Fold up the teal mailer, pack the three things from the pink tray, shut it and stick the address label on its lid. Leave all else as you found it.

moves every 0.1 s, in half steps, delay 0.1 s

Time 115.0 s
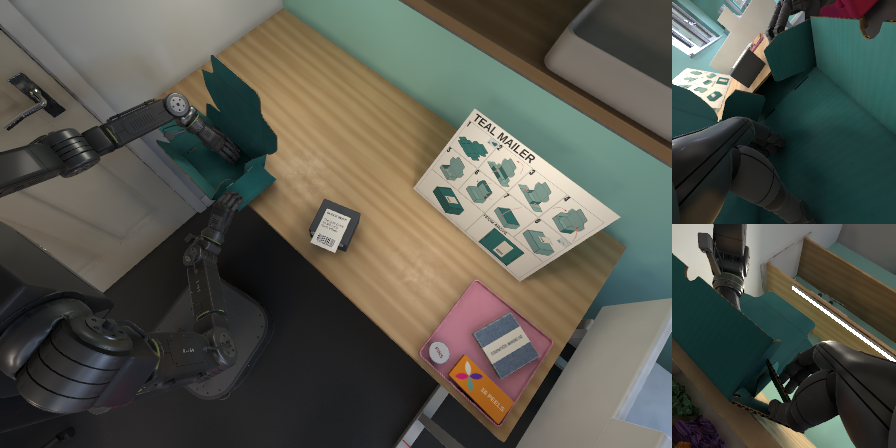C570 R417722350536556575516417554019t513531603i517564605m503559605r489557602l477559592e427688242 L401728396511599506418506557081t513513601i518415605m503415605r489414602l476415588e336663355

Lm501507502
Rt500501500i500496500 Lt499498501
Ri500496500 Lt501499501
Rm500499500 Lt502502500
Rt500501500i500496500m500498500r500499500l500499500 L494516499t501499500
Lm502507501
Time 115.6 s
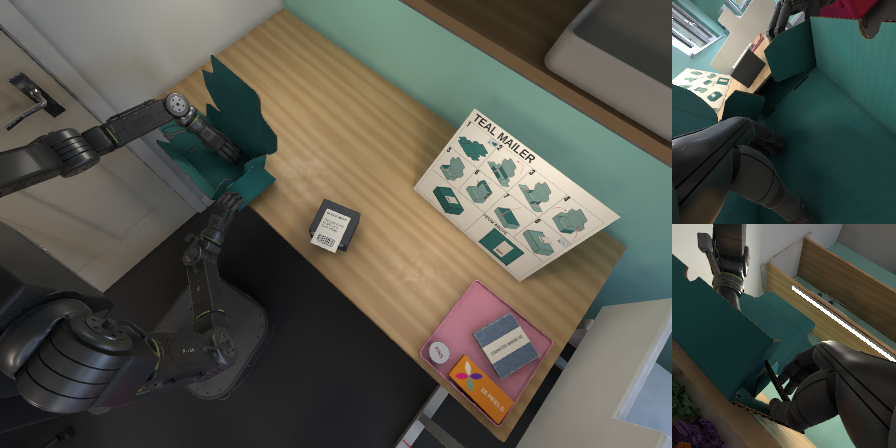C570 R417722350536556575516417554016t513532603i517563605m503558605r489556602l477558592e427688242 L401728396511599506418506557081t513512600i518415605m503415605r489414602l476415588e335663355

Ri500495500r500499500 Lt500499501
Rt500501500i500495499m500498500r500499500l500499500 Lt500499501
R500500500r500499500 Lt501501500
R500498500500502502500t500498500 Lt501499500i499500500
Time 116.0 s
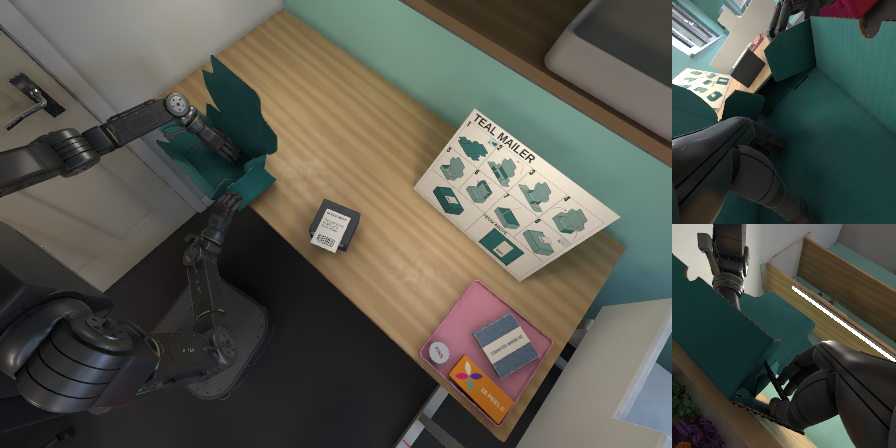C570 R417723351536556575517417554014t513533603i517561606m503557605r489555602l476557592e427688242 L401728396511599506418506557081t513512600i518415605m504415605r489414602l476415588e336663355

R502496500501502506500t499492501i500497500m500501500r500502500l500502500 Lt501498501
R504492503503506510500t499487501i500499500m500503500r500505500l500505500 Lt500499501i499501501m501507502
R506488503504508515500i500498500m500502500r500504500l500504500 Lt500500501
R506484503506512517500t500490501i501502500m500504500r500506500l500506500 Lt500499501i500502501
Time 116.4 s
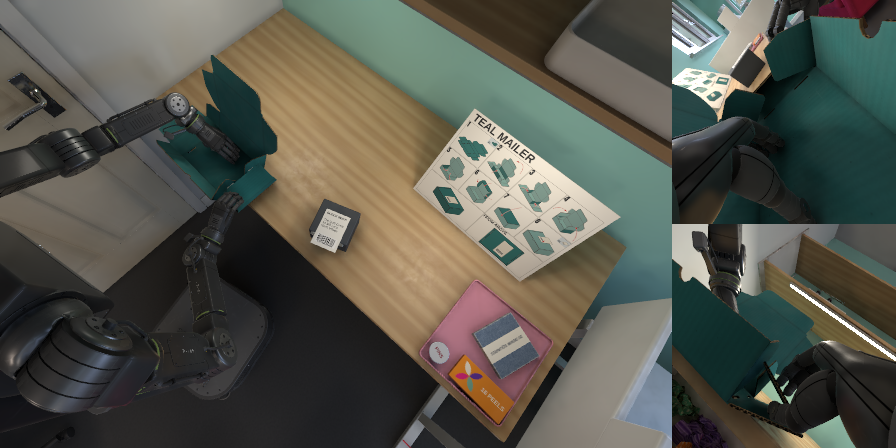C570 R418722351535557574520418553019t513527604i517560605m503557605r489556602l476558592e426688242 L401728396511599506418506557081t514512600i517414605m504415605r489414602l476415588e336663355

R506484503506512517500t500494501i501501500m500502500r500503500l500503500 Lt500498501
R508484503508512517500t500491501i501506500m500506500r500506500l501506500
R508486501506510515500t500494500i500503500m500502500r500502500l501502500
R504488501505508511500t500490500i500507500m500506500r500506500l500506500 Lt500498500i501500500
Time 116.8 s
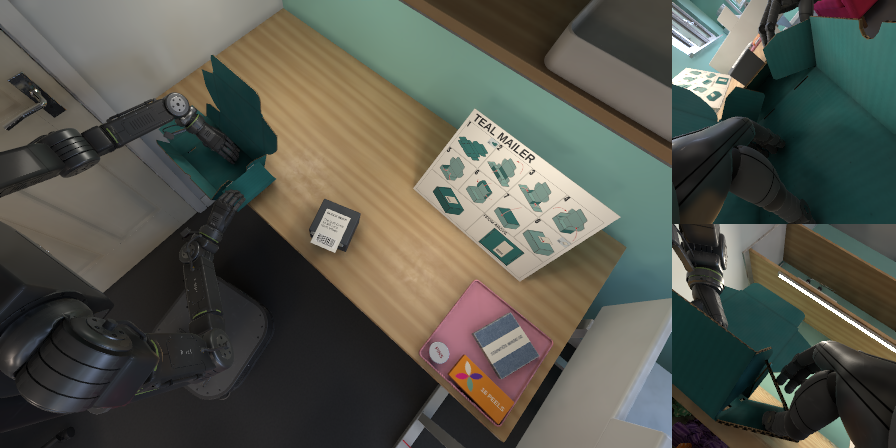C570 R419719351535557574531418549031t513518605i518562605m503561605r489562602l476564592e424689241 L401728396511599506418506557081t513512601i517415606m503415605r489414602l476415588e336663355

R502492498503504506500t499494500i500503500m500502500r500502500l500501500
R497494494501500504500t499490499i500508500m500506500r500506500l500506500
R492498487500496502500t499493499i500504500m500503500r500502500l500502500 Lt499500500i500499499
R484498482498492500500t499488499i500509499m500507500r500507500l500506500 Lt499499501
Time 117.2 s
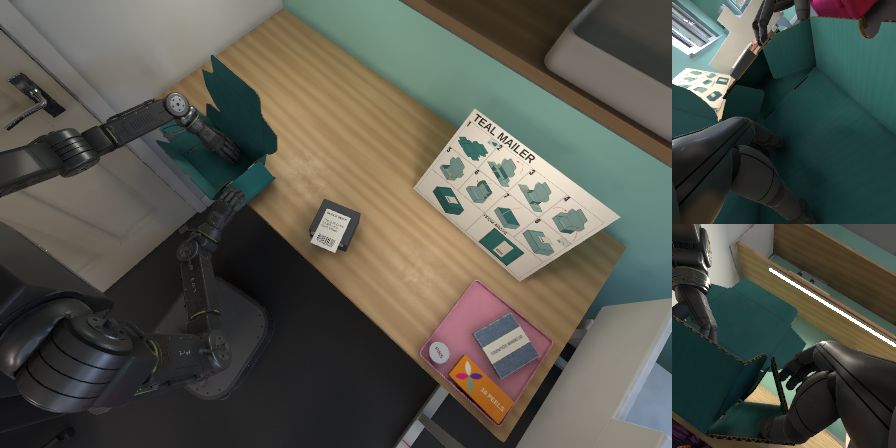C570 R419717351534557575537419546043t513511605i518568605m503566605r489566602l477568592e423689241 L401728396511599506418506557081t513512600i518415606m503414605r489414602l476415588e336663355

R483500479498490498500m500504500r500504500 Lt499501500i500498499
R484500482498488498500t499488499i500508499m500506500r500507500l501504500 Lt499499501i501497499
R492498487498488498500t500497500m500504500 Li501496499
R501498496499490496500t500500501i499505500m500506500r500506500l500505498
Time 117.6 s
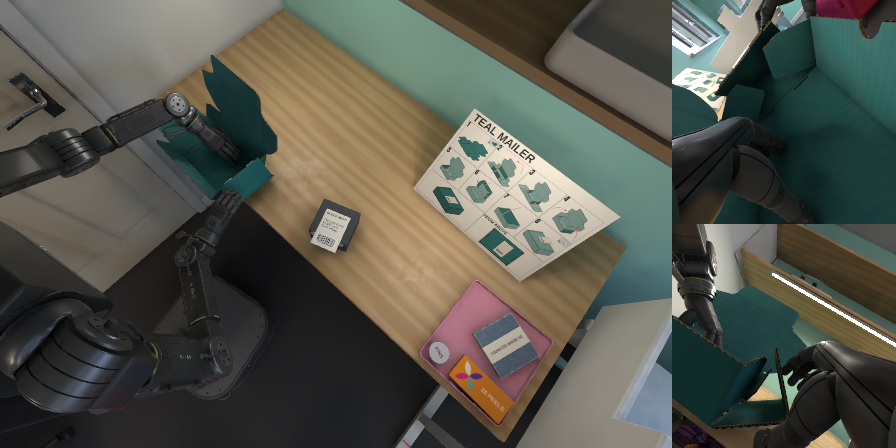C570 R417717347530558576534419548063t512500604i518578604m503572605r489573602l477574592e425688237 L401728396511599506418506557081t513512600i517416606m503415605r489414602l476415588e336663355

R508498503499490496500i499504500m500505500l499505498 Lt499498500
R515498510499492496500t500499501i500504501m500505500r500505500l499506498 Li500499499m501508501
R520496515499494496500i500499501 Li500501500
R525488524498496498500t500498500m500503500r500503500l500505498 Lt499500500i500502500
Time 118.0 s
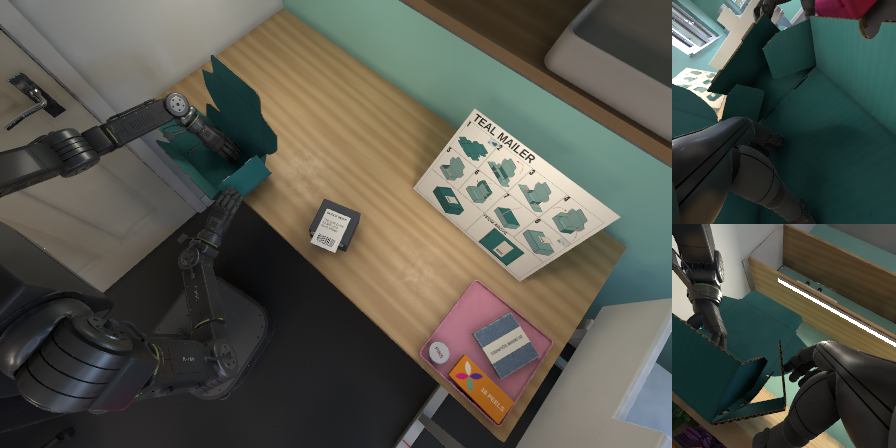C570 R417717347527558577529419551070t512499605i517584604m503579605r489579602l477578591e428688236 L401728396511599506418506557081t513512600i518413605m503414605r489414602l476415588e336663355

R528480530i500496501m500501500r500501500l500502499 Lt499499501
R526474534498496498500 Lt498501501i499502501
R518474533498492498500t500502500i501497500m500497500r500498500l500498501 Lt499498501i499502501
R502478533495482491500t500505501i500498500m500498500r500497500 Lt499498501
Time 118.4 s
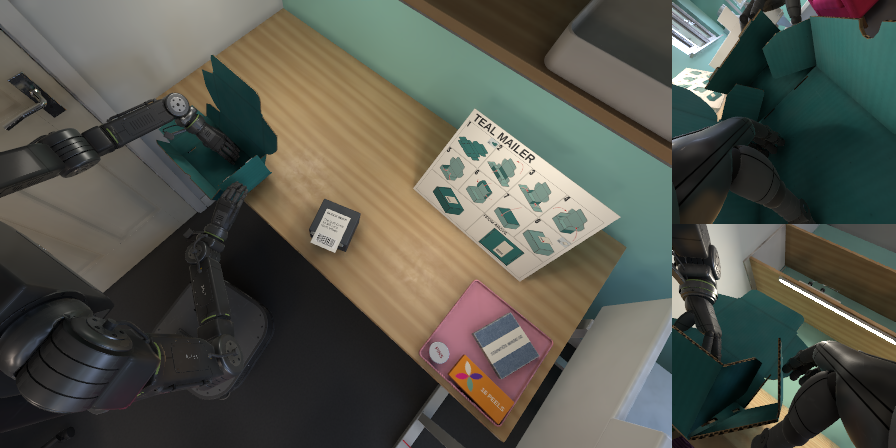C570 R422714352526558577527419552071t512497605i517582606m503581605r489581602l477582589e431687239 L401728396511599506418506557081t513513600i518414605m503415605r489414602l476415588e336663355

R489482535492470487500t501517501i500492501m500496500r500495500l500496502 Lt499497501
R483488536487468480500t502532498i500485501m500492500r500497500l500498501 Li500502501
R483492538483470475500t502534495i500483500m500490499r500496500l500496501
R485496538478478469500t502526494i500487499l500498501
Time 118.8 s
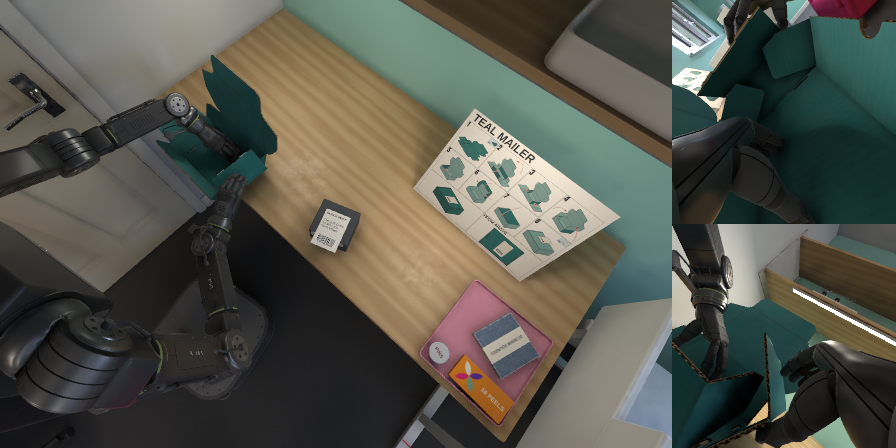C570 R421711357520560577515420558051t513511606i517573607m503576605r489577602l477578591e435686242 L401728396511599506418505557081t512512601i517414605m503415605r489414602l476415588e336663355

R485498538474482466500t500482500i500504499m500499500r500495500l500497501 Lm502507502
R487500535473482464500t500467501i500512499m500505501r500499500l501500500
R490504531475480464500t500473502i500501500m500495501r500490500l500493501 Lt498497501
R494510525477478462500t500488499i500501499m500499500r500497500l500498500
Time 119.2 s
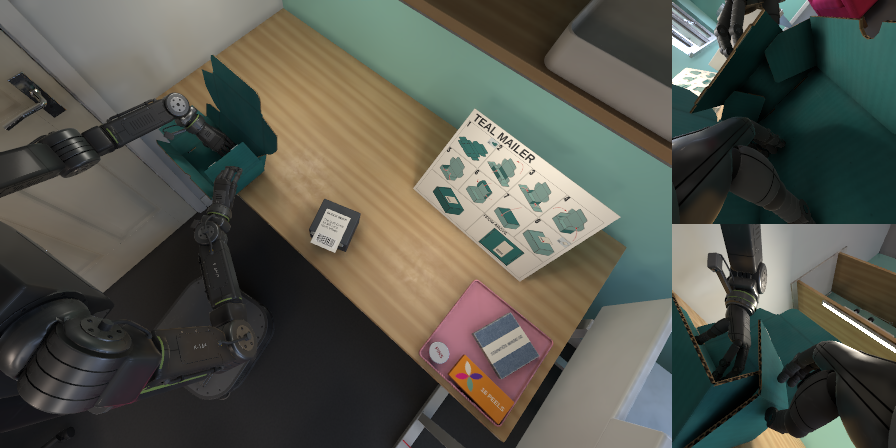C570 R419711363523566571493428569043t513515605i517568606m503571605r489573602l477575592e438685247 L401728396511599506418505557081t512512601i517415606m503415605r489414602l476415588e336663355

R499514520479476463500t500501500i501499500r500499500l500498500 Li500501499
R502518516483474465500i501499500 Li500501499
R504518513486474472500t500511501i500493500m500499500 Lt498498500i500501499m502508502
R505514509489482480500t501519499i500487499m500496499 Li500500498
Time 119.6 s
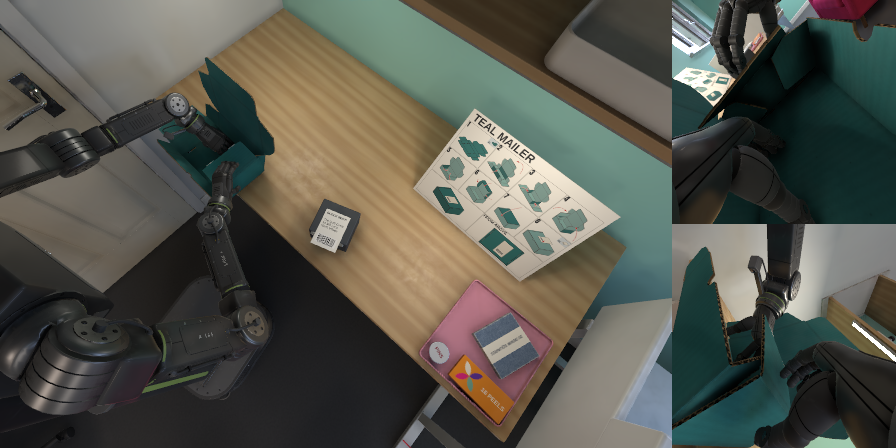C570 R418712366528569567470440574055t513504604i517573605m503570605r489570602l477572592e445681254 L401728396511599506418505557081t512512601i517416606m503415605r489414602l476415588e335663355

Rt501526496i500481498m500493499 Li501499498
R504510503t500496499i501496500m500502500 Lt498499501i501498498
Rt499488501 Lt498499501i501499499
Ri502496501 Lt498500500i500501501
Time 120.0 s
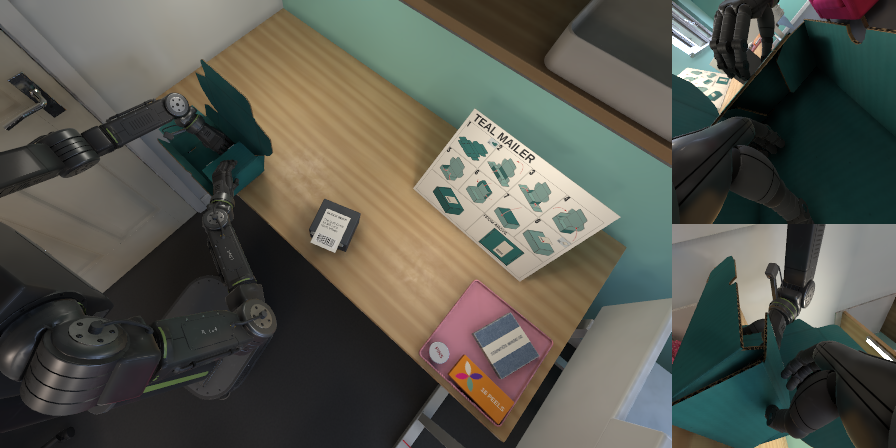C570 R418713367529569567459446573032t513524603i516573605m503565604r489571602l477572592e449678256 L401728396511599506418506557081t512512600i518415604m503414605r489414602l476415588e336663355

Ri502494501 Lt499498501
R502506500500500500500t500495500i502495501m500503500r500503500l500501500
R500502498502502502500i503494501 Li499499501
R499496490503502506500t500495500i503496501m500505500r500505500l500503500e500502486 Li499500501
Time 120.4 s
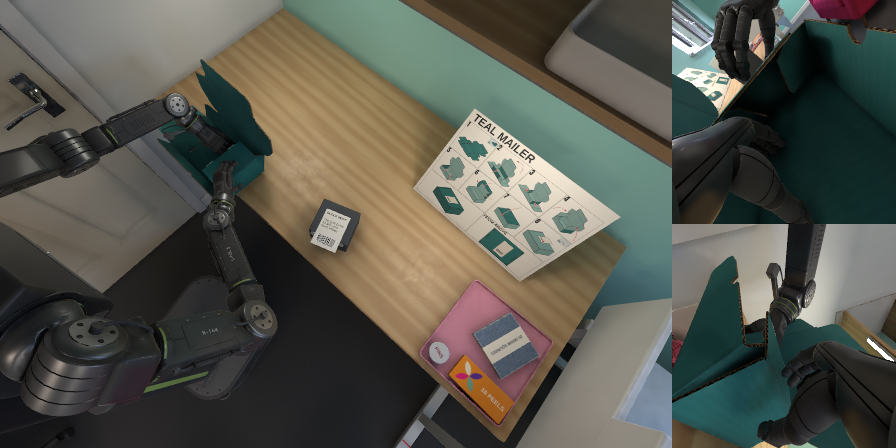C570 R419713367528569567459446573052t512508605i516575605m503570605r489571602l477573592e449678256 L401728396511599506418506557081t512512601i518416605m503415605r489414602l476415588e336663355

R499488482509504511500i503496501e496506473 Li499500500
R496484473512504514500t500495500i503499501m500505500r500505500l500505498
R494486469516506518500 Li500499499
R489490462519510521500t500496500i501504500m500504500r500503500l500504498 Li500496499
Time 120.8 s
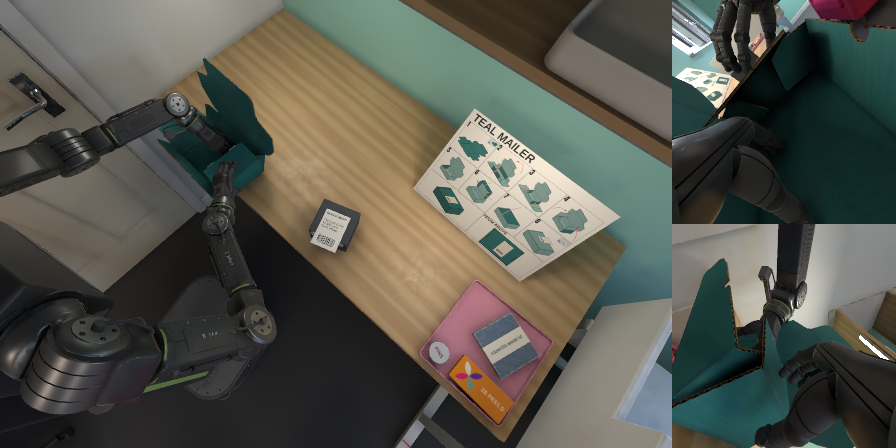C570 R419712365526567569462441571058t512503605i519573606m503575605r489576602l477576591e449679252 L401728396511599506418506557081t512512601i517416606m504415605r489414602l476415588e335663355

R484498453523516523500i500504500
R479504449525522526500t500497500i500505499m500502500r500502500l499505498 Li501496498
R477506448524526528500i499504499 Li501498499
R474504456518528529500i499505499m500502500r500502500 Li500501500
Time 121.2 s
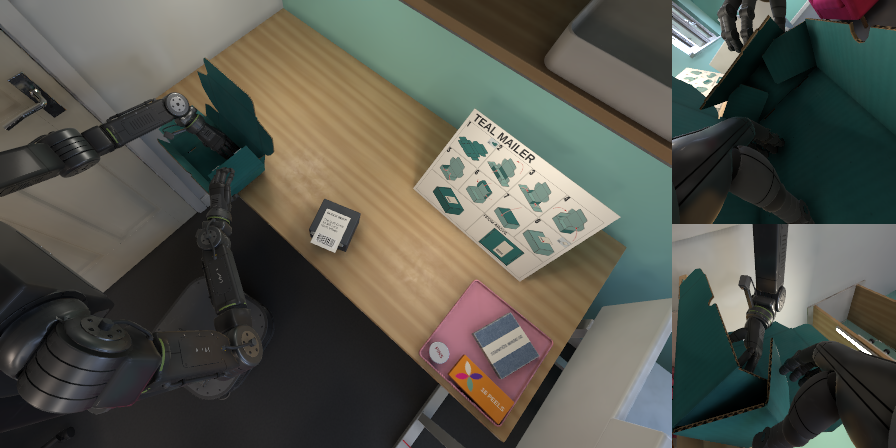C570 R416711358523562575476429566067t512499605i520578606m503579605r489579602l477577591e440684242 L401728396511599506418506557081t512512601i517413605m504414605r489414602l476415588e335663355

R474502468508530529500i498504499 Li500499499m501508501
R474500480500530532500t500498500i499503500m500502500r500502500l500503499
R475500488495528536500i499500500
R477500493497528538500i500500501m500502500r500502500l500503499 Li500496498
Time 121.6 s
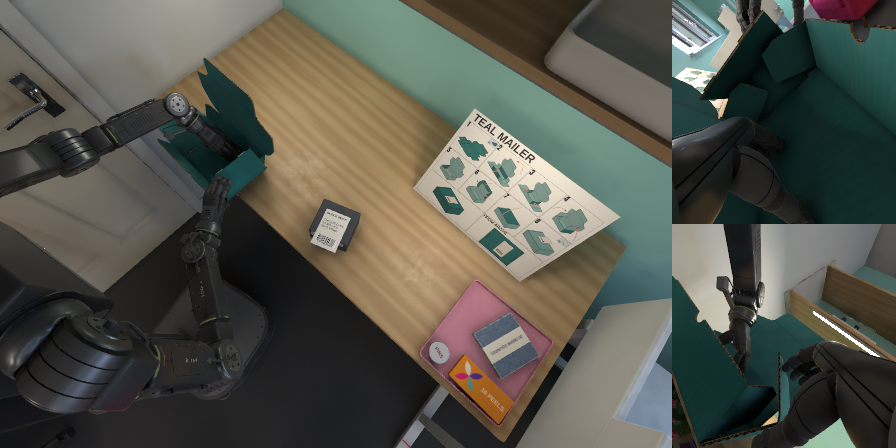C570 R413711352525561575499423563072t512498605i518583605m503581605r489581603l477580590e429687236 L401728396511599506418506557081t512512601i517415606m503415605r489414602l476415588e336662355

R478500497499528538500i500499500
R481500503503528539500t501498500i500501500m500503500r500502500l500502499 Li501496498
R485502508507528537500 Li501496498
R488502514511530536500t500497500i500503500m500503500r500503500l500503498 Li501496498
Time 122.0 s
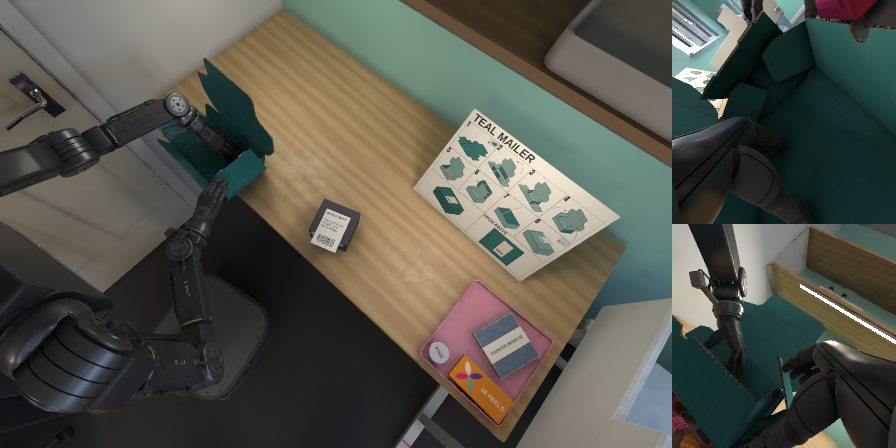C570 R409711351522567571526426562075t512496605i517583605m503583605r489583603l477582589e419689235 L401728396511599506418506557081t512512601i517415605m503415605r489414602l476415588e336662355

R489502519515532534500 Li501496497
R492502525516530530500t500497499i500503499m500503500r500504500l499503498 Li501495497
R496502530515526526500 Lt500498500
R503500535507516519500i500501500l499504498 Li500501501
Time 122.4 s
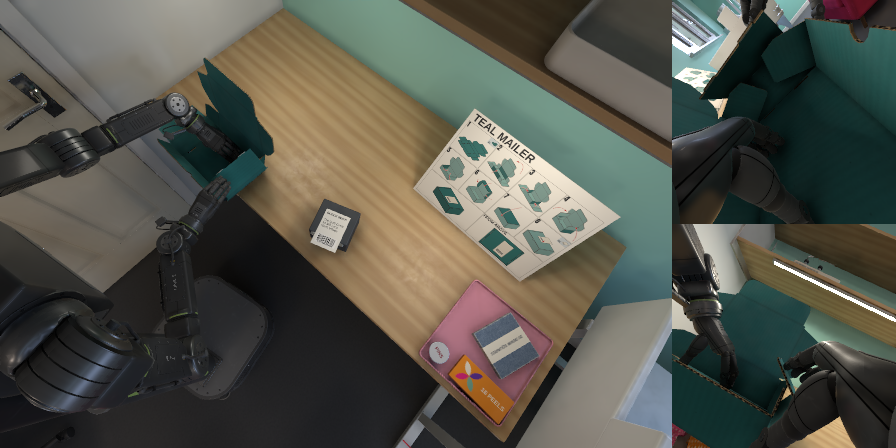C570 R407711353521566572550429550081t512493604i517587605m503586605r489587603l477583588e410690239 L401728396511599506418505557081t512512601i518412604m503414605r489414602l476415588e336662355

R515498538496506516500e495500536 Li499505503
R521494537484496510500e520500531 Lt499500501
R518492533477486505500e535500527 Li499503501
R509494525474480498500e537500521 Lt500499501i500502501
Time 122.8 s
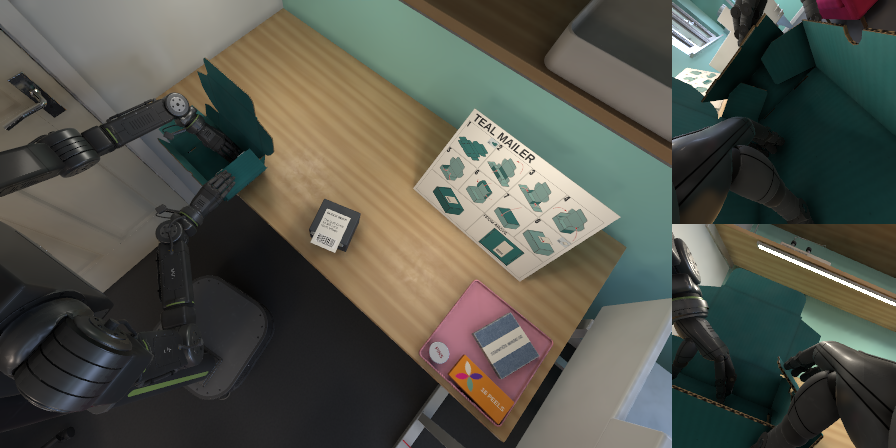C570 R409711359519568571560435546081t512490603i517588605m503588605r489589603l476586587e408690245 L401728396511599506418506557081t512512600i518413605m503414605r489414602l476415588e336663355

R499496522471474490500t500502501 Lt500498501i500501500
R491500519470472486500t500504501i501499500m500499500r500498500l500499500 Li500499499m502508502
R488504516466474481500t500506502i501498501 Lt500497501i500502500
R488506514464480481500t500509502i500497501r500496500l500496502
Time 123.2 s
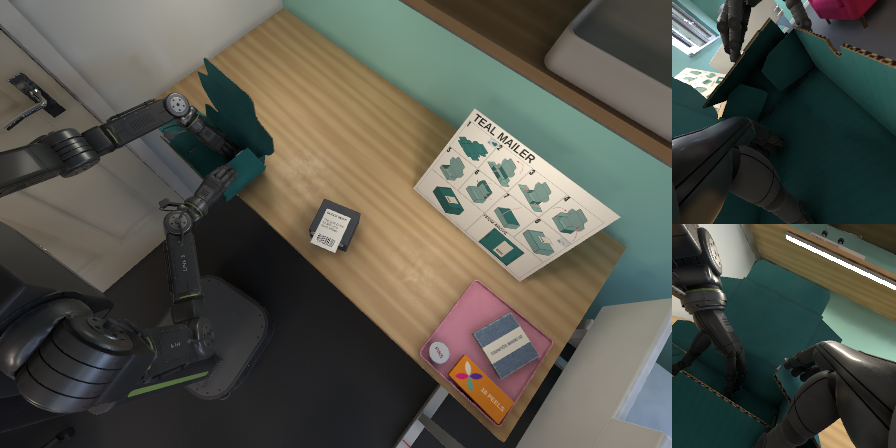C570 R409711363513578561551442563081t512489603i517588605m503587605r489588603l476586587e414690249 L401728396511599506418506557081t512513601i518414605m503415605r489414602l476415588e336663355

R488508511462486483500t500513503i500494502m500498501r500494500
R491508507468490485500l500499501
Rm500498501
hold
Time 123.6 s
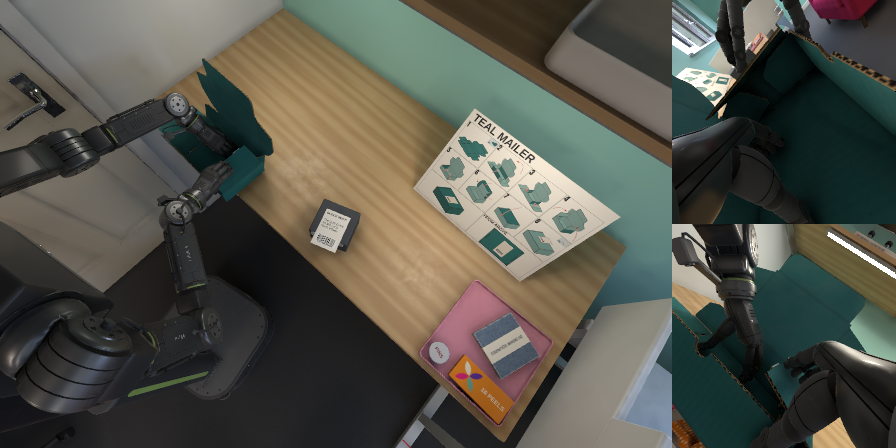C570 R407712364516587546539451578078t512497605i518588605m503586606r489582603l477581589e417689254 L401728396511599506418506557081t512512601i518415605m503414605r489414602l476415588e335663355

hold
R500504500
hold
R500504500498500500500 Li500501501m501509502
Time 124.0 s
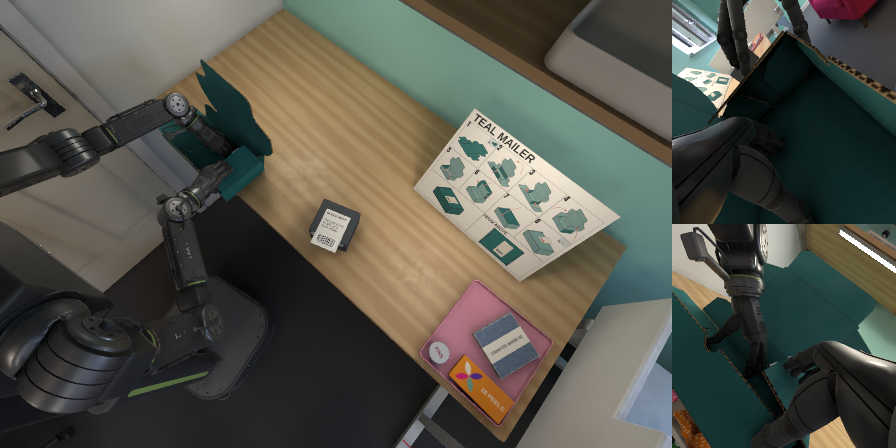C570 R407712364518588543537453581075t512499606i518587605m503586606r489581603l477582589e417688256 L401728396511599506418506557081t512512601i518415605m503414605r489414602l476415588e336663355

R500506500488500496500
R500510498477498491500 Li500502501
R500512498469498488500
R501514496468496485500 Li500501500
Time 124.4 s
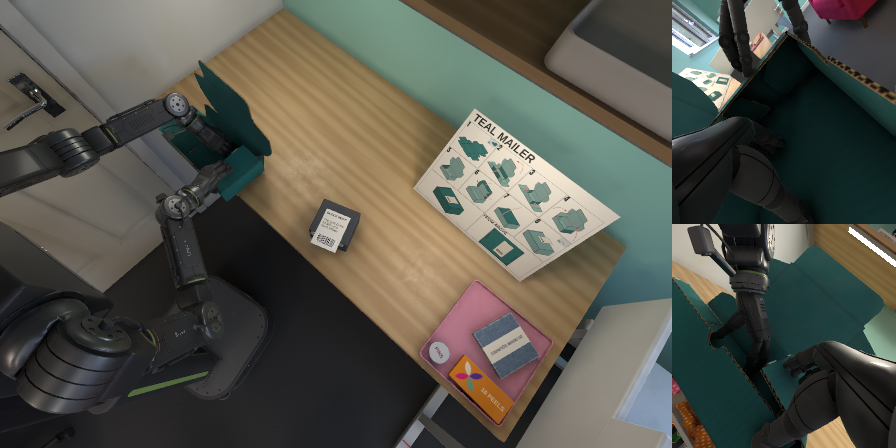C570 R407713364520591537535458584074t513500606i518587605m503587606r489581603l477582589e417688257 L401728396511599506418506557081t512512601i517415606m503414605r489414602l476415588e335663355

R501512496475498488500t500502500m500497500
Lm502510502
hold
Li501498499
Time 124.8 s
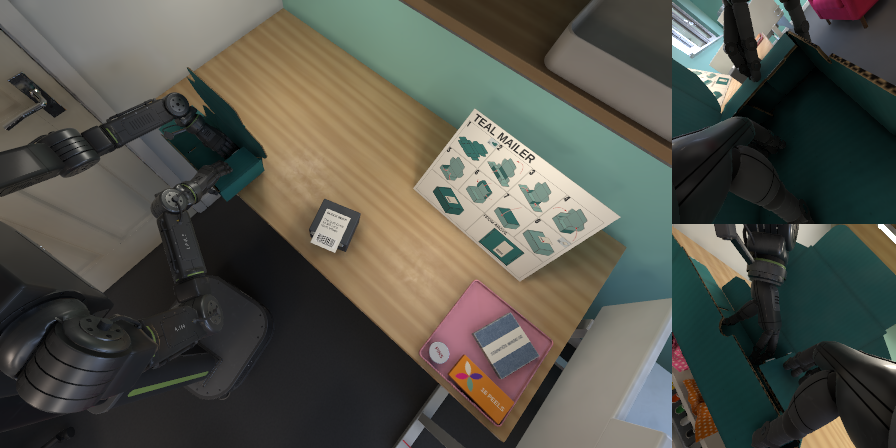C570 R407714363525593527531466589072t513502606i518587605m503587605r489581603l477582589e417688261 L401728396511599506418506557081t512512601i517417606m503415606r489414602l476415588e336663355

R502504498
Li501497498m501509501
R502506498495500495500 Li500496498
R502508498488500484500l500499500 Li500496498
R502510498481500475500 Li500496497
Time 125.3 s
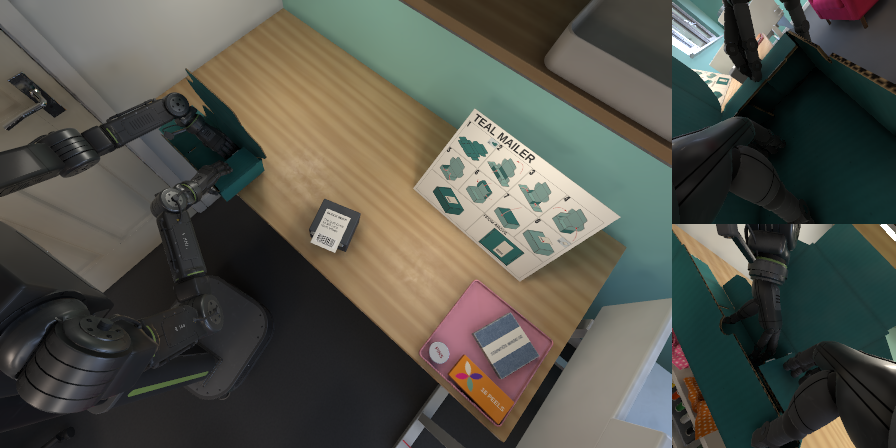C570 R407714363527593525530467589072t514502606i518587605m503587605r489581603l477582589e417687261 L401728396511599506418506557081t512512601i518416606m503415605r489414602l476415588e336663355

R502514498476496468500e500492528
R505514493478488471500 Li501496497
R510514483481476477500 Li500498499m502510501
R513510478486464482500t499500500l500501500 Li500501502
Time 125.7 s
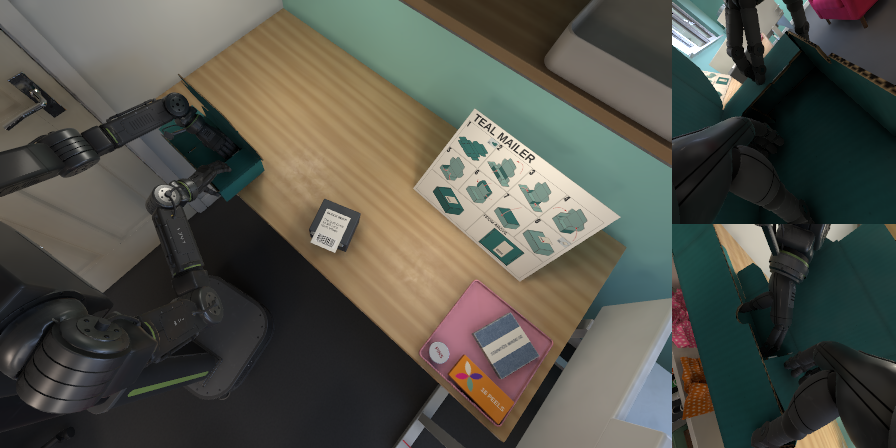C570 R407715363541590517521472594073t514502606i518588605m503587605r489581603l477581589e416686265 L401728396511599506418506557081t512512601i518412603m503414605r489414602l476415588e336663355

R515508476490458486500t499496499i500496501m501498500r500502500l500503499 Li500503502
R519508480492454485500t499493499i500496501r500504500l500503499
R523508491496454483500t499492499i501496501m501498500l500503499
R528510504499456482500t499496499i501495501m500497500l500501500 Li500502501
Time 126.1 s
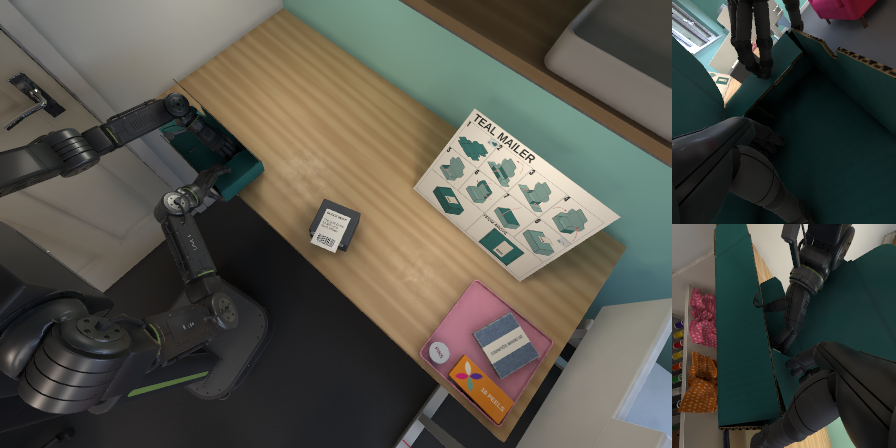C570 R410715360545586523496476597079t513497605i516590604m503587605r489584603l477584588e425686261 L401728396511599506418506557081t512512601i518414605m504415605r489414602l476415588e336663355

R531510512501460482500t500507501i501496502 Lm501510502
R532512517502462486500t500520502i501490503m500495501r500498499l500498501
R530512518503466490500t501536499i500481504m500491501r500497500
R526512520505468497500t502533496i500480504m500491500
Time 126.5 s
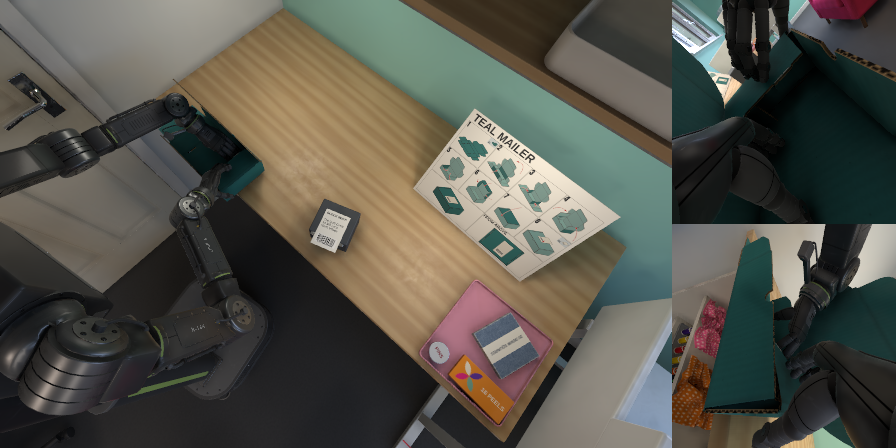C570 R414715362546581536471476592068t513506606i517589604m503583605r489584602l477583588e436684259 L401728396511599506418505557081t512512601i518414605m503414605r489414602l476415588e336663355

R524514519504472499500t503533491i500475504m500489500r500497500l500498501
R522514519504474501500t500486498i501487500m500492500r500492500l500493503
R519516521504478501500t499479497i501489499m501496499r500495500l500496502 Li500502500m503510501
R517516521502482500500t499481497i501484497m501494499r500494500l500495502
